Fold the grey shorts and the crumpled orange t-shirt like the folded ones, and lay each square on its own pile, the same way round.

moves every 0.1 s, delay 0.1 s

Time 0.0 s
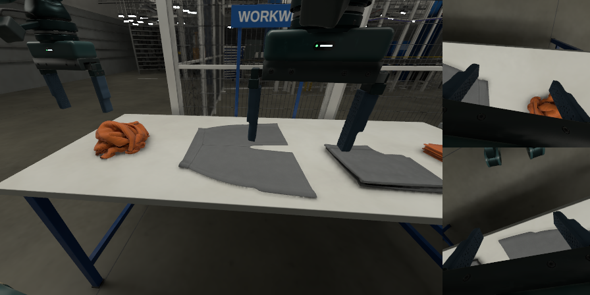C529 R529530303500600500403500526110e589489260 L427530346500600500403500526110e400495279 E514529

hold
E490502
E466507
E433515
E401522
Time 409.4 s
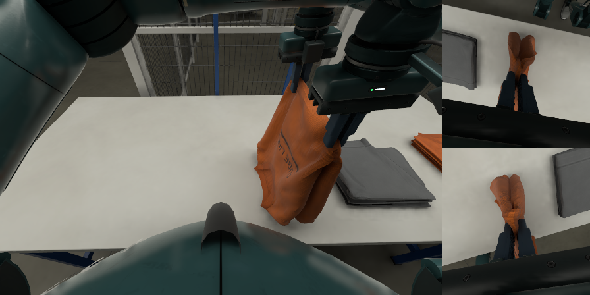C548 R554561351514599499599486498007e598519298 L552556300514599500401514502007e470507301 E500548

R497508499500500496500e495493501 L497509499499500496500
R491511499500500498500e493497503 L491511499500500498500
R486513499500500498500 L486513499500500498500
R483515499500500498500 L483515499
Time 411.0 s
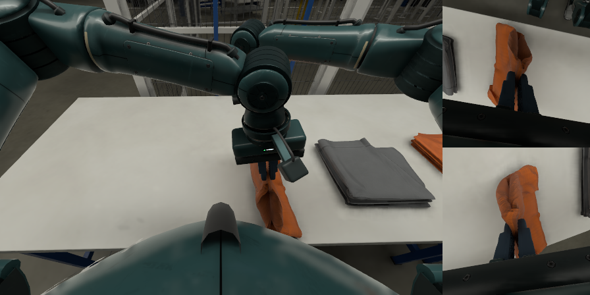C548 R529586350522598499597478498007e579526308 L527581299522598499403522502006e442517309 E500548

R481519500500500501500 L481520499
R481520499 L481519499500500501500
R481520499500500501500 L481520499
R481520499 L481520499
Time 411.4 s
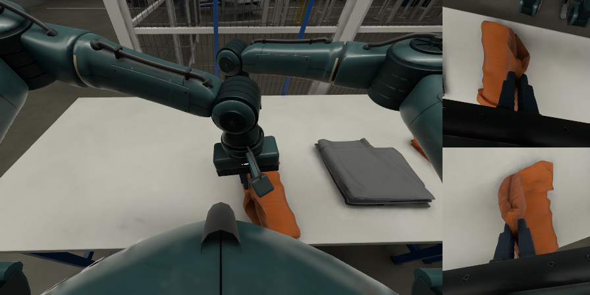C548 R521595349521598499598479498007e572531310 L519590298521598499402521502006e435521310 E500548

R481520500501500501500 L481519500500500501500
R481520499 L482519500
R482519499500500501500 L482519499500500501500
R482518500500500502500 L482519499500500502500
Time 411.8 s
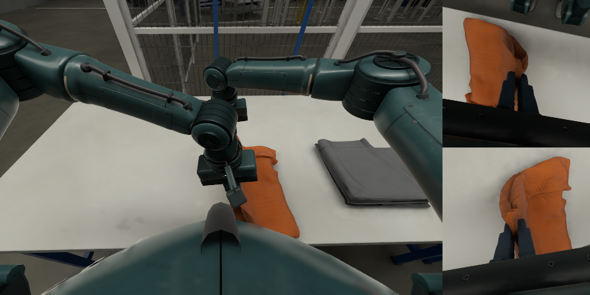C548 R512604349520598500598480497007e565537311 L511598298520598499402520502006e428525309 E500548

R482518500 L483518499e489506498
R483518499500500502500 L483518499500499501500e490504497
R484518499 L483517499500499502500e490507498
R484517500500500501500 L484516500e490508497
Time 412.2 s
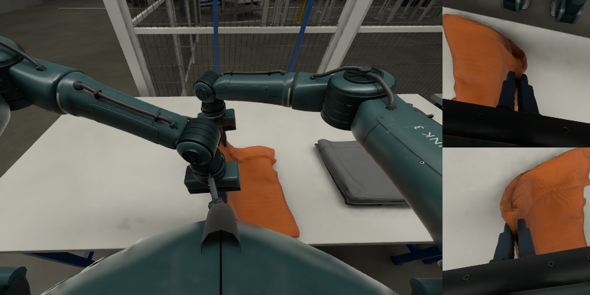C548 R505612349517598499598483497007e558542312 L503607298518598499402518502006e423528308 E500548

R484516500500499501500 L484516500500500501500e490506497
R485515500500499501500 L485515500500500501500
R485515500501500502500 L486515499500500501500
R486516499 L487515499500500501500
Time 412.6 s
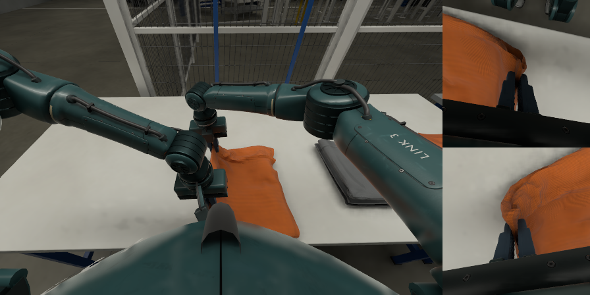C548 R498619349516599499599484498007e551547311 L496614298516599500401516502006e418532307 E500548

R487514499500500501500 L487514500500500501500
R487513500500500501500 L487514500500500502500
R488513500500500501500 L487513499
R488513499500500502500 L488513500500500501500
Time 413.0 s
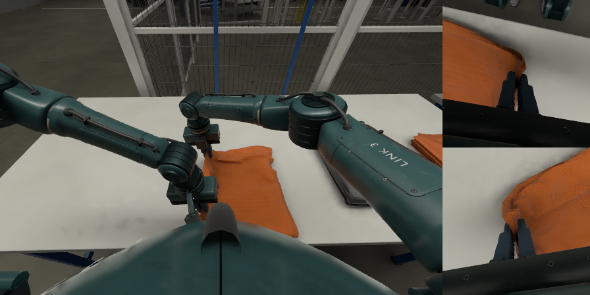C548 R492626349514599500599486498007e544551309 L490620298514599499401514502006e415535306 E500548

R488513499 L489513499500500501500
R489512500 L490512500
R489512499500500501500 L489511499500500501500
R489511500 L489511500
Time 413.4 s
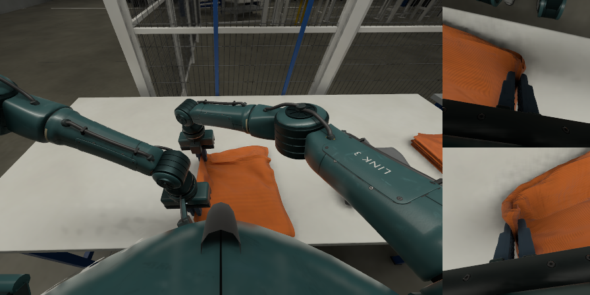C548 R487631349512599500599488498007e538556307 L486625298512599499401512502006e411538305 E500548

R490511500500500501500 L490511500500500501500
R491510500 L491511500500500502500
R494507500500500501500 L495506500
L498502500
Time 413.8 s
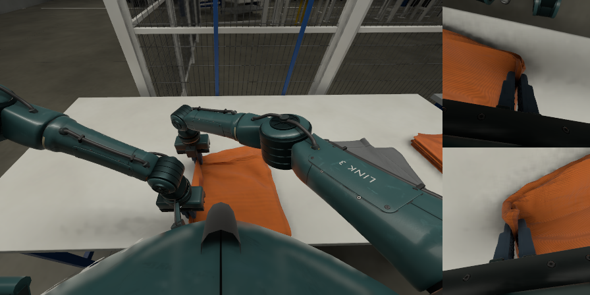C548 R483636349511599499599489498007e532559304 L481630298511599499401511502006e409541304 E500548

hold
hold
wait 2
L500500500500500500505
hold
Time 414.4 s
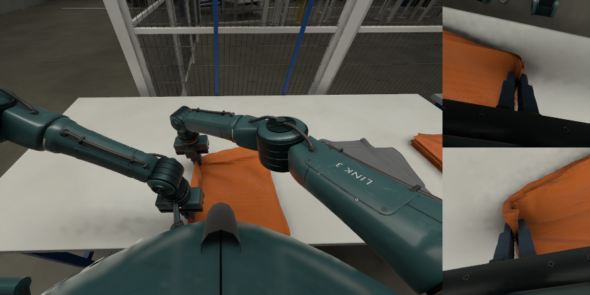C548 R482637349511599499599489498008e531559303 L480632298510599500401510502006e409541303 E500548

R499500500500500500507 L499500500
L499499500
R499499500500500500511 L499499500500500500509
L499499500
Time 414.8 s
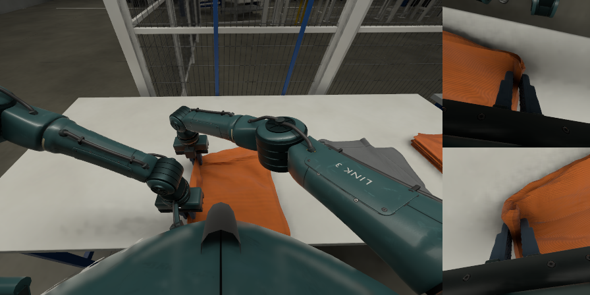C548 R481636349511599499599489498015e530559303 L480631298510599500401510502012e409541303 E500548

R499498500500500500509 L499499500500500500508
R499497500 L499498500e501495501
R500496500500500501510 L499498500500500500509
R501495500 L500497500
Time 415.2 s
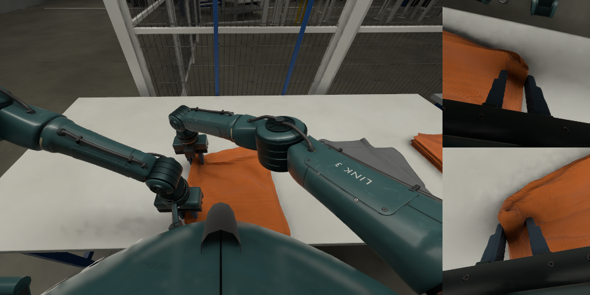C548 R481636349511599499599489498031e530559303 L479631298510599499401510502028e409540303 E500548

R500494500500500501505 L500496500500500501504
R499487500500500503500 L499489500500500503500
R500479500500500506503 L499482500500500506504
R502474500500500507500e525483512 L499478501500500507500
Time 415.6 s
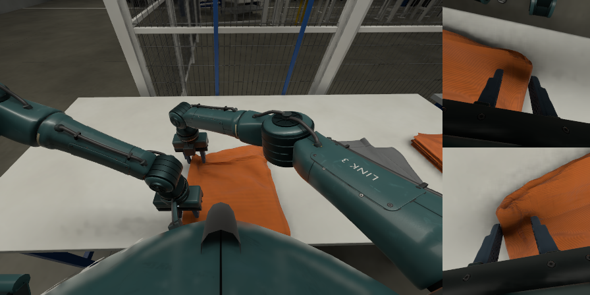C548 R481632349508600499600492498045e534557305 L479628298508600499400508502041e409537303 E500548

R503475500500500505500 L500479500500500506500
R507478502500501503500 L506482500500501503500
R514482503500502501500 L513484499500502501500
R521484506500503500500 L521485499500503500500
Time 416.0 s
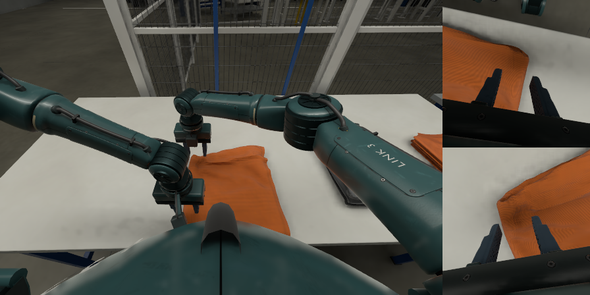C548 R483622349500600500600500497048e544551309 L480619298500600500400500503045e413531305 E500548

R526485508500503500497 L528487499500503500500
R530487509500503500500 L532489498500503500500e532494510
R532489510500503500500 L534491498500503500500
R531492509 L535493498500503500500
